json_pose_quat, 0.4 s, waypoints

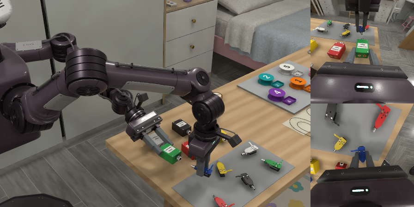R 407 -581 54, 0 0 -100, -95 -31 0, 19. L 382 -439 58, 9 -92 -38, -100 -9 0, 39. Camera -225 -1129 803, 54 65 -54, 77 -64 0
{"right": {"position": [0.407, -0.581, 0.054], "rotation": [0.002, 0.809, -0.587, -0.001], "gripper": 0.019}, "left": {"position": [0.382, -0.439, 0.058], "rotation": [0.376, 0.614, -0.559, 0.412], "gripper": 0.039}}

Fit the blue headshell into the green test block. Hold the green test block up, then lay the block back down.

{"right": {"position": [0.395, -0.542, 0.086], "rotation": [0.001, 0.743, -0.669, 0.000], "gripper": 0.000}, "left": {"position": [0.381, -0.419, 0.088], "rotation": [0.377, 0.613, -0.559, 0.412], "gripper": 0.000}}
